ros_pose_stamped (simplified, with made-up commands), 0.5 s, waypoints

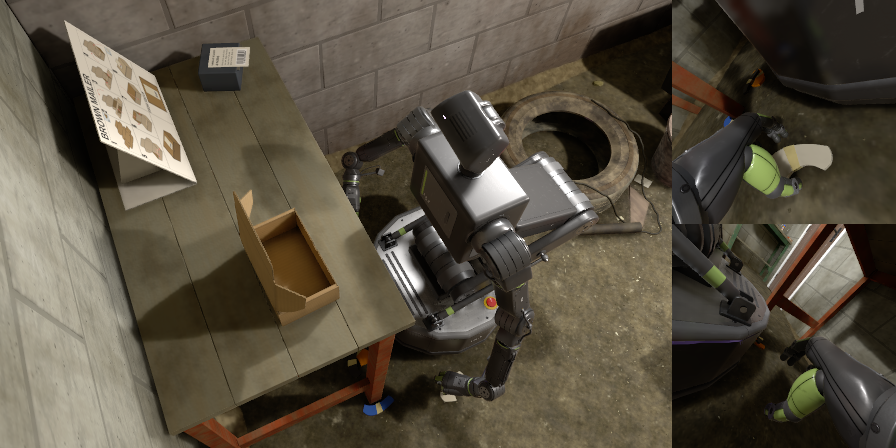R 202 -296 246, 19 32 -93, 45 81 37, 70, tips 15 4 124, 24 89 125, 6 89 126, -10 40 66, -21 39 59. L 123 334 29, -1 -1 -100, -67 74 0, 64, tips 15 -7 124, 24 -87 125, 6 -86 125, -10 -40 66, -21 -39 60. Base. Camera 634 593 1995, -19 -45 -87, -91 42 -2
right_pose: {position: {x: 0.2022, y: -0.2963, z: 0.2464}, orientation: {x: 0.248, y: 0.950, z: 0.182, w: 0.051}}
right_gripper: {position: 0.0700}
right_thumb: {thumb_x: 0.0152, thumb_y: 0.0043, thumb_z: 0.1244}
right_index: {index_x: 0.0240, index_y: 0.0893, index_z: 0.1254}
right_middle: {middle_x: 0.0060, middle_y: 0.0892, middle_z: 0.1257}
right_ring: {ring_x: -0.0099, ring_y: 0.0404, ring_z: 0.0657}
right_little: {little_x: -0.0213, little_y: 0.0393, little_z: 0.0592}
left_pose: {position: {x: 0.1225, y: 0.3343, z: 0.0285}, orientation: {x: 0.361, y: -0.933, z: 0.002, w: 0.004}}
left_gripper: {position: 0.0643}
left_thumb: {thumb_x: 0.0148, thumb_y: -0.0072, thumb_z: 0.1242}
left_index: {index_x: 0.0241, index_y: -0.0866, index_z: 0.1252}
left_middle: {middle_x: 0.0063, middle_y: -0.0864, middle_z: 0.1247}
left_ring: {ring_x: -0.0095, ring_y: -0.0399, ring_z: 0.0665}
left_little: {little_x: -0.0211, little_y: -0.0388, little_z: 0.0599}
base: {forward: 0.0000, left: 0.0000, turn_left: 0.000}

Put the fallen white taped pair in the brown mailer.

right_pose: {position: {x: 0.2020, y: -0.2963, z: 0.2461}, orientation: {x: 0.248, y: 0.950, z: 0.182, w: 0.051}}
right_gripper: {position: 0.0695}
right_thumb: {thumb_x: 0.0154, thumb_y: 0.0048, thumb_z: 0.1245}
right_middle: {middle_x: 0.0059, middle_y: 0.0888, middle_z: 0.1252}
right_ring: {ring_x: -0.0100, ring_y: 0.0404, ring_z: 0.0653}
right_little: {little_x: -0.0208, little_y: 0.0394, little_z: 0.0585}
left_pose: {position: {x: 0.1213, y: 0.3340, z: 0.0121}, orientation: {x: 0.365, y: -0.931, z: 0.000, w: 0.004}}
left_gripper: {position: 0.0644}
left_thumb: {thumb_x: 0.0148, thumb_y: -0.0073, thumb_z: 0.1241}
left_index: {index_x: 0.0240, index_y: -0.0868, index_z: 0.1251}
left_middle: {middle_x: 0.0062, middle_y: -0.0857, middle_z: 0.1247}
left_ring: {ring_x: -0.0096, ring_y: -0.0398, ring_z: 0.0665}
left_little: {little_x: -0.0209, little_y: -0.0387, little_z: 0.0598}
base: {forward: -0.0001, left: 0.0000, turn_left: 0.000}
